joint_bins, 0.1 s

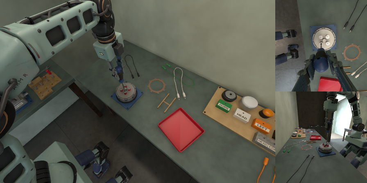R joints 17 22 39 82 -15 81 -79, 518 96 253, 0 -1 -100, 98 20 0, 31. Torso joints 300. Base. Camera 316 -253 689, 35 41 -84, 66 -75 -9

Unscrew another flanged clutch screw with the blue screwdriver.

133 130 136 127 125 130 85 2 128 128 128 128
